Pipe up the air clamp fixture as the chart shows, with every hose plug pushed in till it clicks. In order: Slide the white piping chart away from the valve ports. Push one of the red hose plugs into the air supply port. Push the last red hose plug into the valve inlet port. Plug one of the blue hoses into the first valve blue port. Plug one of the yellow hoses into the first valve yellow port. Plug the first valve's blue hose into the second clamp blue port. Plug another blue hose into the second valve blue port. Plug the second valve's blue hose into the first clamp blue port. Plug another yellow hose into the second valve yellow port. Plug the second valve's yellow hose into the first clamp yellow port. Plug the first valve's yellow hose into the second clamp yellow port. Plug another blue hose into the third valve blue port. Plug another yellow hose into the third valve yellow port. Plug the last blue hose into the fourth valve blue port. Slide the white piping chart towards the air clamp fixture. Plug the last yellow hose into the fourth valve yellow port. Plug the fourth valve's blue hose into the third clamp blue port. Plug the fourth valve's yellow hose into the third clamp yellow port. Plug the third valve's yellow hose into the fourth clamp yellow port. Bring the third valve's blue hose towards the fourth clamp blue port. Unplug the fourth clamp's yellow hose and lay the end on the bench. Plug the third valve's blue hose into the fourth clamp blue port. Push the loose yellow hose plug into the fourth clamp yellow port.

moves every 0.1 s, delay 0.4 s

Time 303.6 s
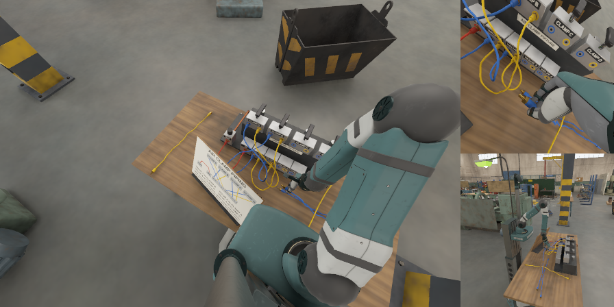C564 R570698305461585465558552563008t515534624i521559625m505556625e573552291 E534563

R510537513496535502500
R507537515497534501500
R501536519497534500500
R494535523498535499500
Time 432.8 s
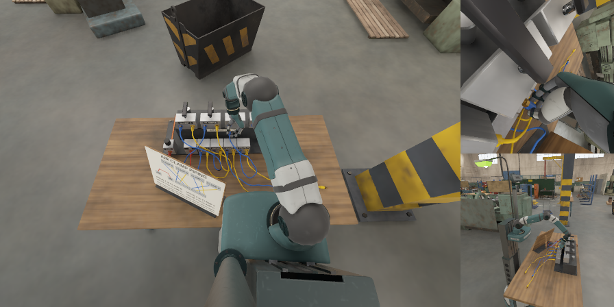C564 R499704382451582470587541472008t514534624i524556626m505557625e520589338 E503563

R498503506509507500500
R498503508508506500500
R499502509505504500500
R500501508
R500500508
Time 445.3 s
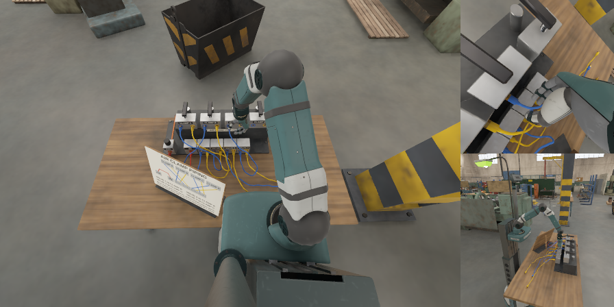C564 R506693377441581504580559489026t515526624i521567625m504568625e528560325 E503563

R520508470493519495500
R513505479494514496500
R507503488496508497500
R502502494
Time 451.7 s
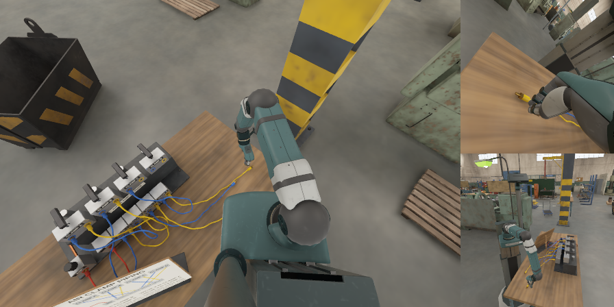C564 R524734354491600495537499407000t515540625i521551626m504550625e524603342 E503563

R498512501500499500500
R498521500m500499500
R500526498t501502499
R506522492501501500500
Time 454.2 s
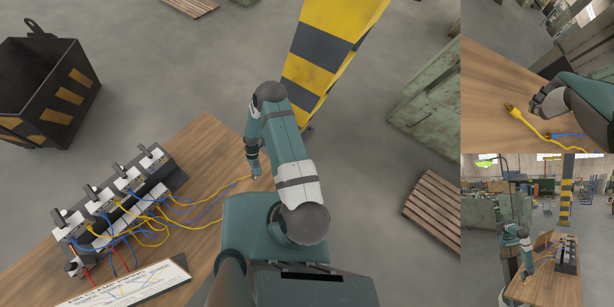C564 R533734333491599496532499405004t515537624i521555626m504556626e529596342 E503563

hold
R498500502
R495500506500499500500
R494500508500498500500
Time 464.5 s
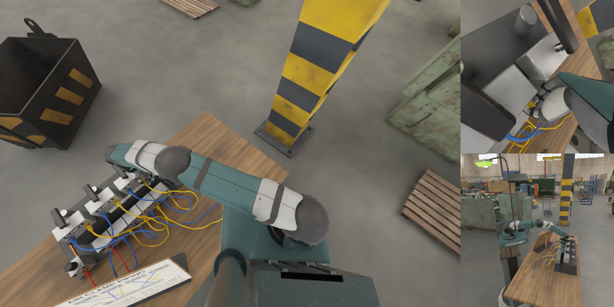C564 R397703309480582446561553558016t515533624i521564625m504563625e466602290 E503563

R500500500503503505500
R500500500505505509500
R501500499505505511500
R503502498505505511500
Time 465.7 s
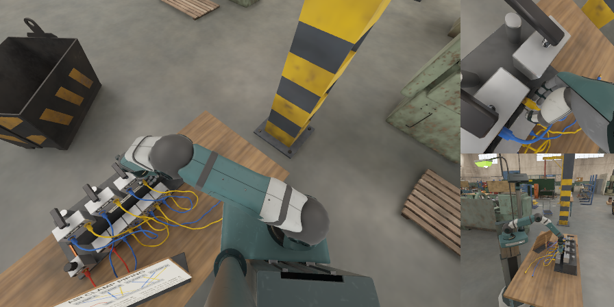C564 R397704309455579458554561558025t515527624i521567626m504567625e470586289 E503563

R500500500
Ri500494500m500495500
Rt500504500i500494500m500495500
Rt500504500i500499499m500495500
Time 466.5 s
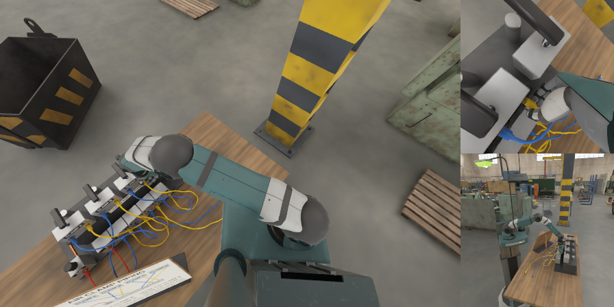C564 R397704309455579458554561557013t515532624i521561626m504560625e470586289 E503563

Rt502523491i499483494m500494496
Rt502523491i499483493m500493496
R498499501500500499500
R496498503499500498500
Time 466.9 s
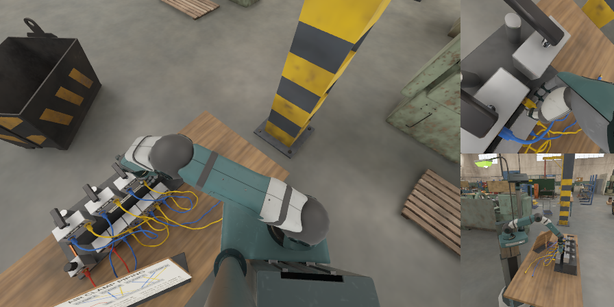C564 R397704309455579458554561558011t515533624i521560626m504557626e470586289 E503563

R495498504499500498500
R493498505499500498500
R492498505
R491497506
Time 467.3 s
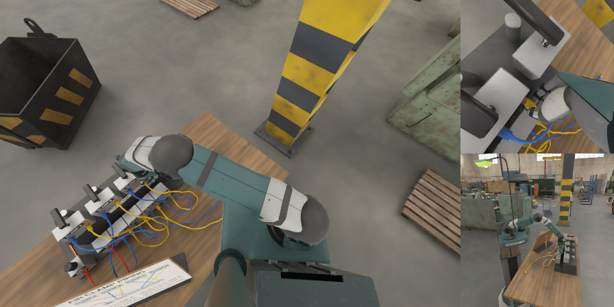C564 R397704309456579458555561557008t515535624i522559626m504557625e469587289 E503563

R490497506
R490497506
hold
R491497505
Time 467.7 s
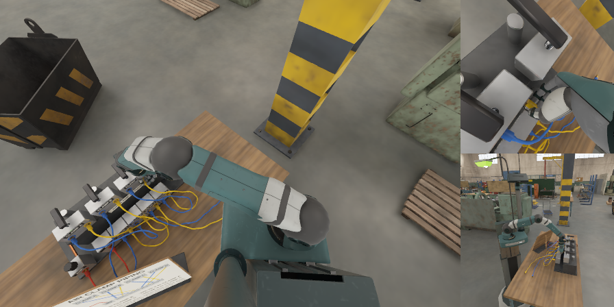C564 R396704310459580457557560556008t512535623i522559626m503557625e468589290 E503563

hold
hold
hold
hold
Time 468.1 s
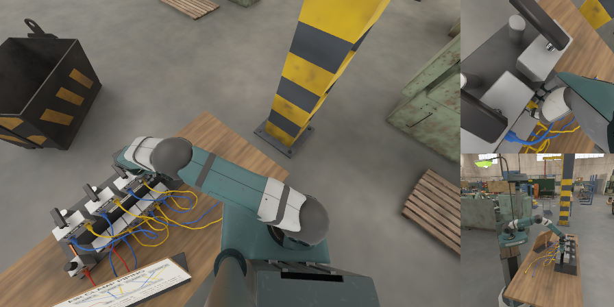C564 R395704311459580457557560556008t511536623i522559626m503558625e468591290 E503563

R496498502
R498499500500500501500
R501499499500500500500
R502500498
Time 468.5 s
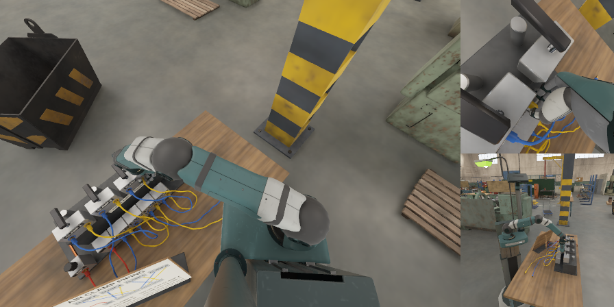C564 R394703311459580457557560556008t511536623i522560626m503558625e468591290 E503563

R502500498
hold
hold
R501499500
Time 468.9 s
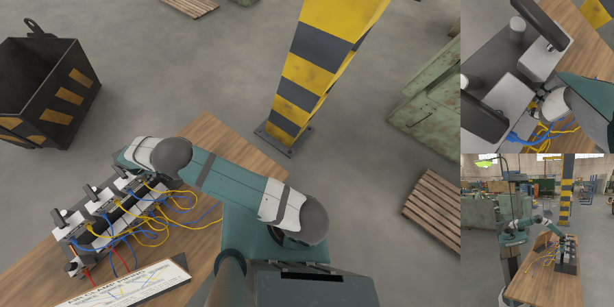C564 R395703311458580457557560556008t512535623i522560626m504558625e469590289 E503563

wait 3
R500500499t505520493i498484494
Rt504511497i498492497m501499499
Rt503497500i499503499m500507500
Rt502490501i499508500m500511501
Rt502489501i500509500m500511501
Rt501491501i500507500m500506501
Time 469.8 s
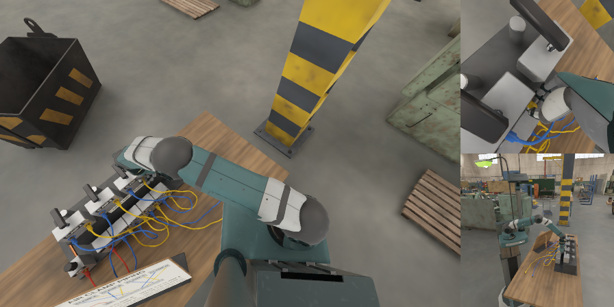C564 R395703311458580457557560556009t513535624i522560626m504558625e469590289 E503563

Rt500497500i500502500m500501500
hold
R504497500
R510489501500501500500
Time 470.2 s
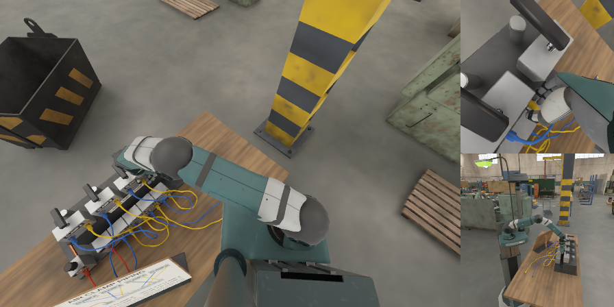C564 R395703310458580457557560556029t515525625i521569625m504569626e469590289 E503563

R520480500
R532472493500501499500
R544473487499504498500
R555485486498509495500
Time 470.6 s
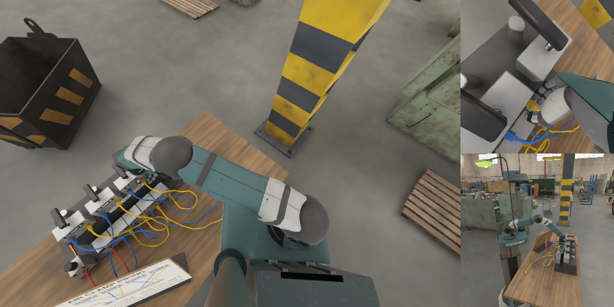C564 R397702311458580457557560556028t515525624i521568625m504568625e470587289 E503563

R562501489497514492500
R565513492497518489500
R565518494497520488500
R564520495497521488500
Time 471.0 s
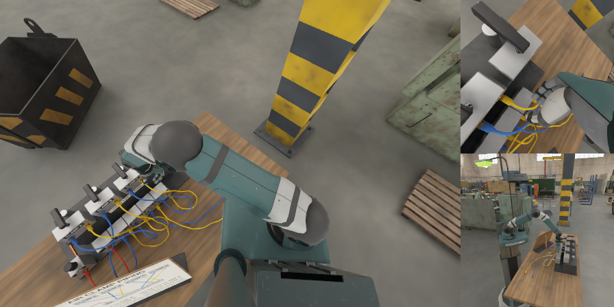C564 R414692307457581459562559552028t515525624i521568625m504568625e478569288 E503563

R564520495498522488500
R564520495498523487500
R564520494498523487500
R563520494499523487500
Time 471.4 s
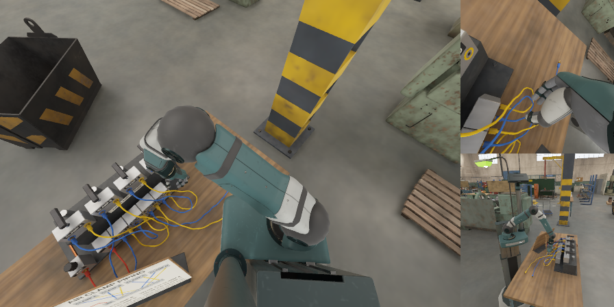C564 R441699305460586468582550529028t515525624i521568625m504568625e482564290 E503563

R563519494499524487500
R562519494499525487500
R562519494499526486500
R562520494499528486500
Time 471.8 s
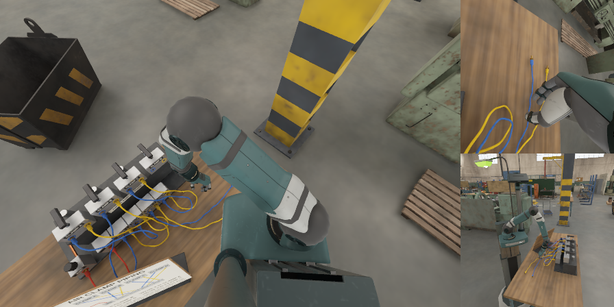C564 R468707304466592479594534499028t515525624i521568625m504568625e485565297 E503563

R560520494499529486500
R558522495499530486500
R550525495498528487500
R536530496498521491500
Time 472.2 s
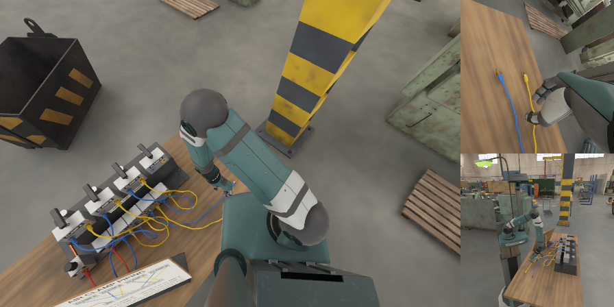C564 R498717303480597490590514458028t515525624i521568625m504568625e489572309 E503563

R521531497499514494500
R509526498
R502518499
hold
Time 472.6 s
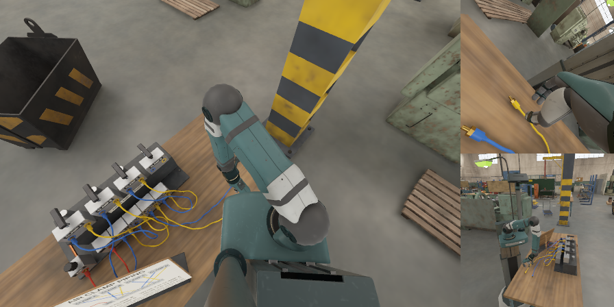C564 R516726302491599492572501431028t515525624i521568625m504568625e497585325 E503563

hold
R500500500
hold
R499502499t500501500i500499500m500499500
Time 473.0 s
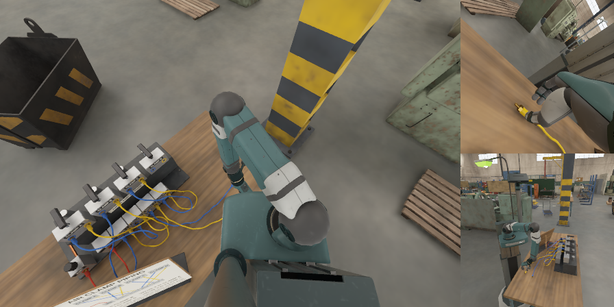C564 R519735302493599492568499426028t515525624i521568625m504568625e498594328 E503563

R496508497500497500500
R493515495500495500500
R492520494500494500500
R494520495500496500500
R497518498500498500500
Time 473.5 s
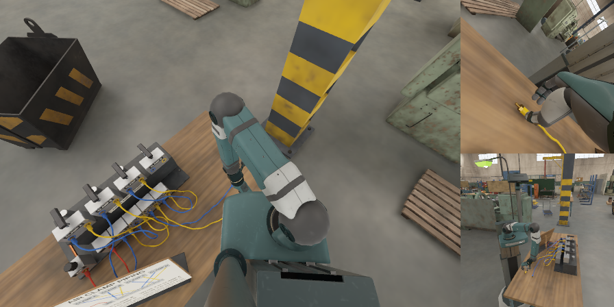C564 R519735302493599492568499427028t515525624i521568625m504568625e496595328 E503563

R499513499
hold
hold
Rt500503500i500497500m500496500
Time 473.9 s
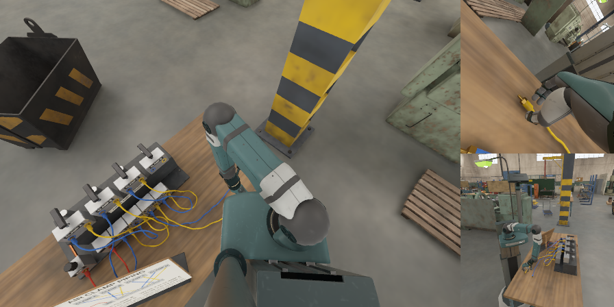C564 R516743299494599492573499432027t515526624i521567625m504567625e491604326 E503563

R500503501500500501500t500504500i500495500m500495500
Rt500505500m500495500
Rt500505500i500494500m500495500
Rt500504500i500494500m500495500
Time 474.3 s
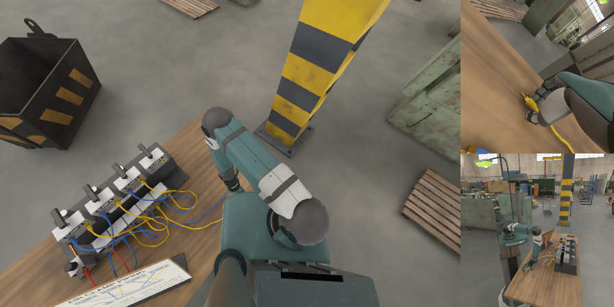C564 R516745299494600492573499432026t515526624i521567625m504567625e491605325 E503563

Rt500504500i500493500m500495500
Rt500504500i500492499m500494500
Rt500504500i499491499m500494500
Rt500499500i499490499m500497500
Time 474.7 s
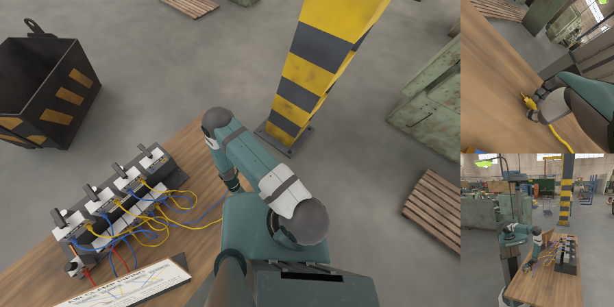C564 R516745299495599492573498432017t515531624i521565626m504561626e491605326 E503563

Rt500508498i499490497m500497498
Rt501518494i499484494m501493496
Rt502527490i499480491m501491495
R499503502
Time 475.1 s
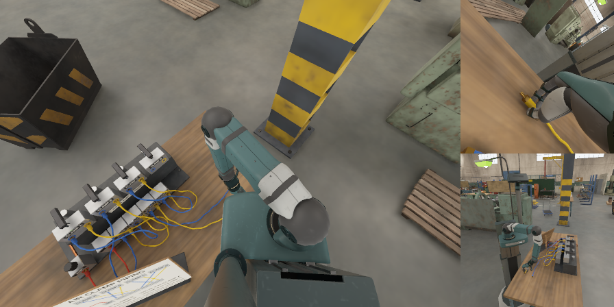C564 R516745299495599491573498432010t515533625i521561627m504555626e491605326 E503563

R499495502
R499484502501499501500i498483493
R496467500500495504500
R492454499500490507500
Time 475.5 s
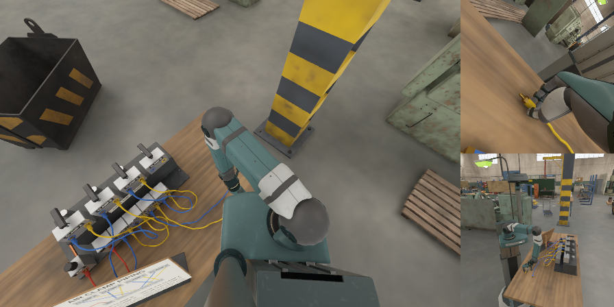C564 R516745299495600492573498432008t515533625i522558626m505554625e491605326 E503563

R486447498499482512500
R481447497499475516500
R479448497499471518500
R478448498500470518500
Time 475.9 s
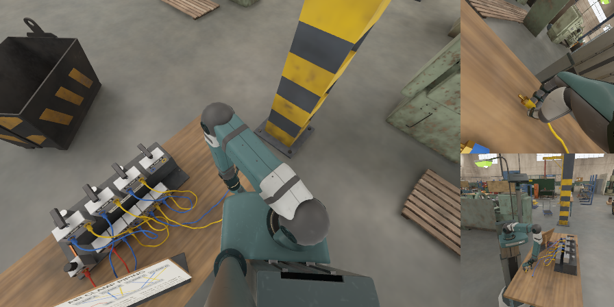C564 R515735299491599492577502436008t514533625i522557626m505554625e491591322 E503563

R473452502500470517500
R466459507500470516500
R456472516500472513500
R447486525499475511500
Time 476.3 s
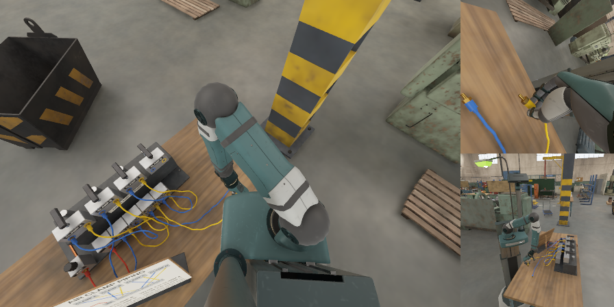C564 R506713298473595484592521466008t514533625i522557626m505554625e495565309 E503563

R442495530499477509500
R442499531500479508500
R442499530500480508500
R443498530501480508500
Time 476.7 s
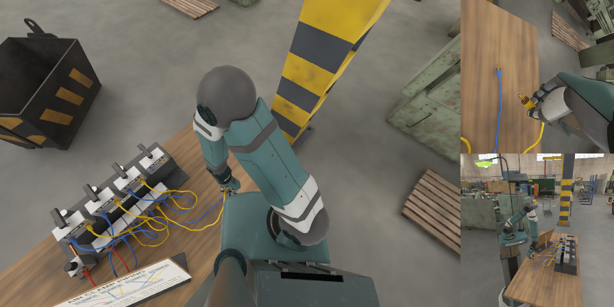C564 R486698302463587469590542509008t514533625i522557626m505554625e498553299 E503563

R442498530501480508500
R442498530501480508500
R443498529502481508500
R445499527502482507500
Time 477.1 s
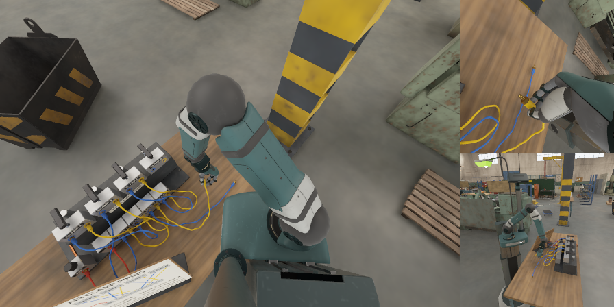C564 R464697312464583458580550532008t514533625i522557626m505554625e492559299 E503563

R455507524502487505500
R467517521501493503500
R480520516501498502500
R488517511
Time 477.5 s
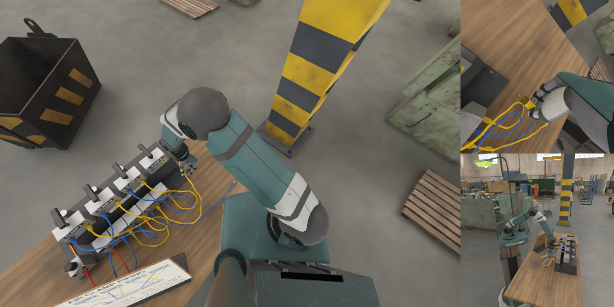C564 R440696323469580449562558553008t514533625i522557626m505554625e485568301 E503563

R495510506
hold
hold
hold
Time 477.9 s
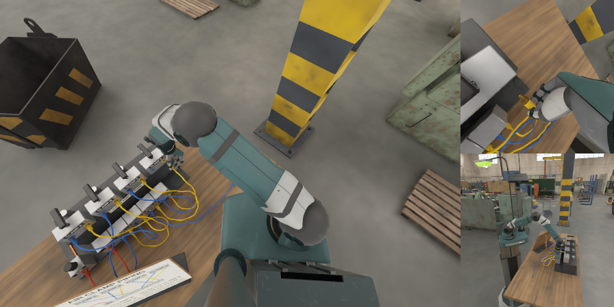C564 R427702330472580447554559560008t514533625i522557626m505554625e481580304 E503563

hold
hold
R501500500
R501500501
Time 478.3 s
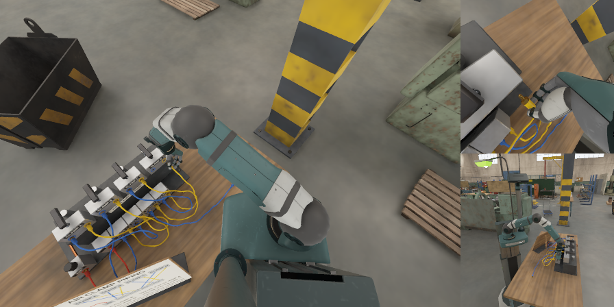C564 R426704331471580447554559559008t514533625i522557626m505554625e480581305 E503563

hold
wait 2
R499500500498501498500
R497500502497501495500
R493501505496501494500
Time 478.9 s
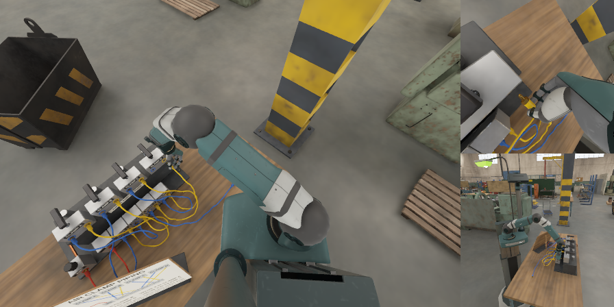C564 R426704332471580447554559559008t514533625i522557626m505554625e480581305 E503563

R491501507497501495500
R492501506498501497500
R495500505499500499500
R495499505
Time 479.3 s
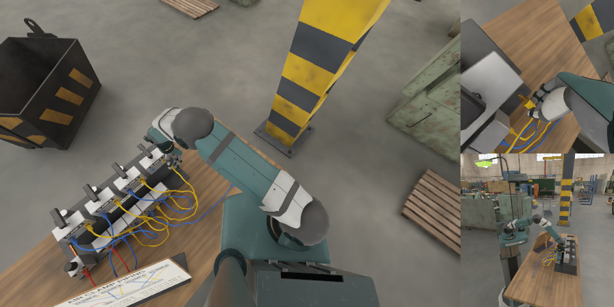C564 R425704332474579445558558557008t514533625i522557626m505554625e479585306 E503563

R495500505
R497500503
hold
hold
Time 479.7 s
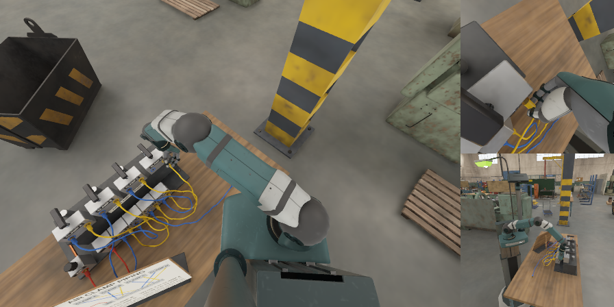C564 R422704335476579444560558555008t514533625i522557626m505554625e478590307 E503563

hold
hold
R497499503
R495499505
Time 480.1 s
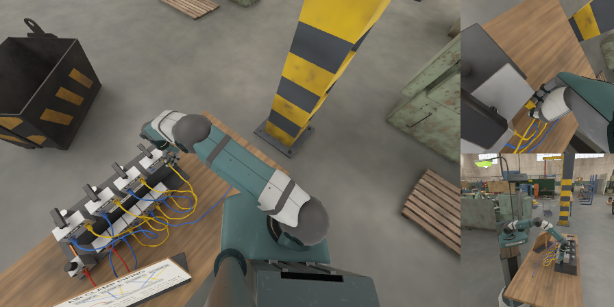C564 R422704335476579443560558555008t513533625i522557626m505555625e477591307 E503563

R494499506
R492499506
R491499506
R493498505
R494497505
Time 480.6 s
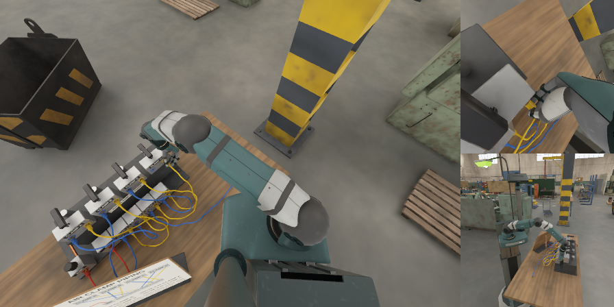C564 R421704336477579443560558555007t511534624i522557626m505555625e477592308 E503563

R492497506
R491498507
R490498507
hold
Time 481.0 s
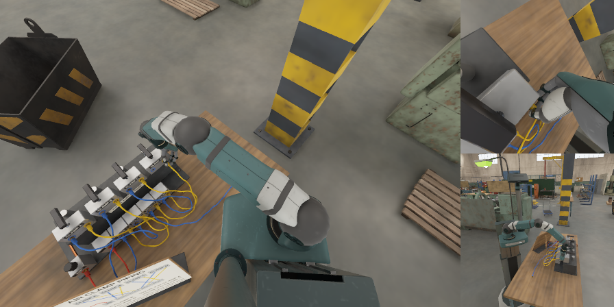C564 R419704337477579443560558555007t510534624i522557626m505555625e476594308 E503563

R491497506
R493498504
hold
hold
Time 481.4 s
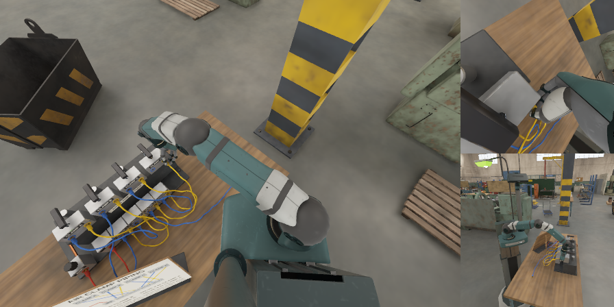C564 R418704338477579443561557555007t509535624i522558626m504556626e475596308 E503563

R496499503
R499499501
R501499500500500500500
R503500499
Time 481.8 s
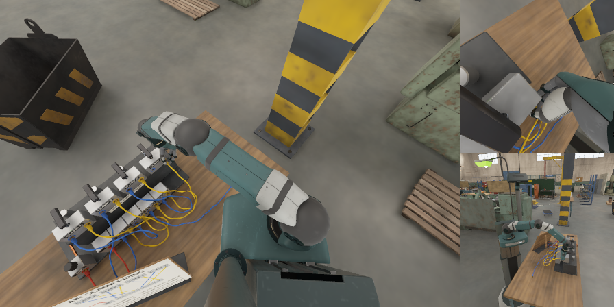C564 R417704338477579443561557555007t510535624i522558626m504556626e476596308 E503563

hold
hold
hold
Rt506522492i498485494m500493497
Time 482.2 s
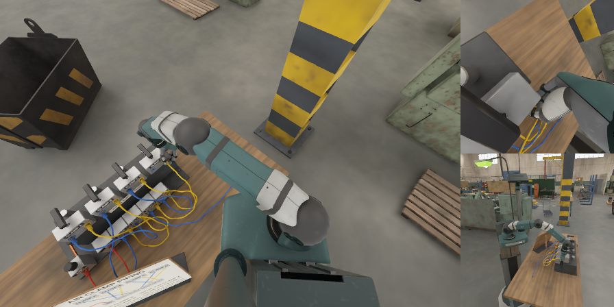C564 R419704338477579443561557555007t511535624i522558626m505555625e477595308 E503563

Rt505510496i499495497m499501499
Rt504496499i500506499m499510500
Rt504491500i500510500m500511500
Rt503491500i500511500m500512500
Rt502492500i499507500m500507500
Rt500497500i499502500m500503500
